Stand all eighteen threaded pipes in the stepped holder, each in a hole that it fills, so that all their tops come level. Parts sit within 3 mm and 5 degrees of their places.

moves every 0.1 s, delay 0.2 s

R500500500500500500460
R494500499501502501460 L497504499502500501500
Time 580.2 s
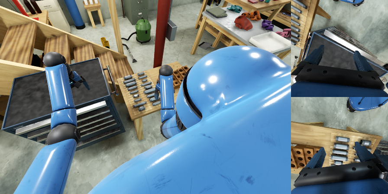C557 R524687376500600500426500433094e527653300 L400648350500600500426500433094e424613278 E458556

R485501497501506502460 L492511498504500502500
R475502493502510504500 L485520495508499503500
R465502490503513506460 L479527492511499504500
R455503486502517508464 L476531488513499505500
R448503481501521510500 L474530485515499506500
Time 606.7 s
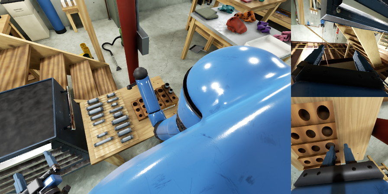C557 R491681377506598517449489585029e518653298 L387636260427505568432500426094e489637167 E458556

R449503487486499525500
R451499486484500524500
R454495485483501523500
R457493486483501523500
R464494487484502520500
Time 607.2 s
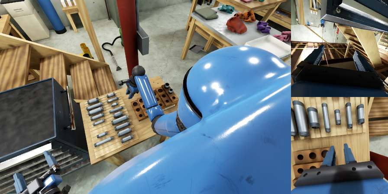C557 R462683370462592489453491588029e516651305 L387636260427505568432500426094e489637167 E458556

R471497489486502516500
R481505492490502511500
R489511495494501506500
R495509498
R499504500
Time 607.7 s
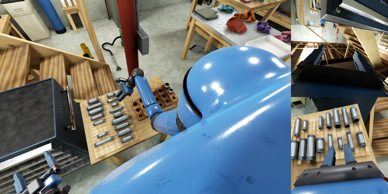C557 R447683363438572470457500590029e514650308 L387636260427505568432500426094e489637167 E458556

R500502500500500501500
hold
hold
R501500500
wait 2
R494503497500501500500
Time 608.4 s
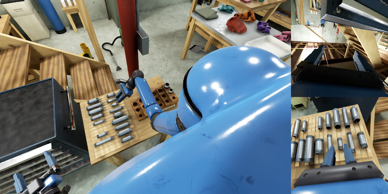C557 R446685363436571469457500590029e514650308 L387636260427505568432500426094e489637167 E458556

R488506494
R488512494
R490517496
R495518498
R498514500
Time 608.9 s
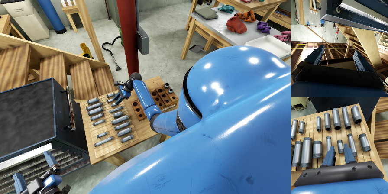C557 R442689361436571470457500590029e514650307 L387636260427505568432500426094e489637167 E458556

R500510500
R500506500
hold
hold
R500500500500500500483
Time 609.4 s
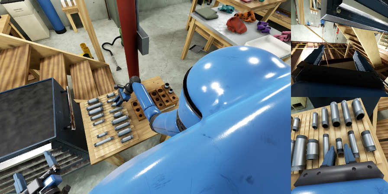C557 R441696361436571470457500590029e513650307 L387636260427505568432500426094e489637167 E458556

hold
hold
hold
hold
hold
hold
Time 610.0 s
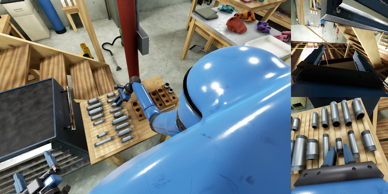C557 R441696361436571470457500590021e513650307 L387636260427505568432500426094e489637167 E458556

hold
R500492500500500500490
R502484500501500499500
R509477499506501496500
R517473499512502493500
R531473498517503490500
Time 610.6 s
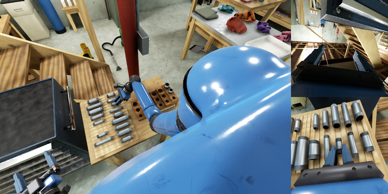C557 R441692361437571470457500590020e513650307 L387636260427505568432500426094e489637167 E458556

R543475499521504487500
R550479500521505485500
R553482500520506485500
R554485501518507485500
R554488501517508484500
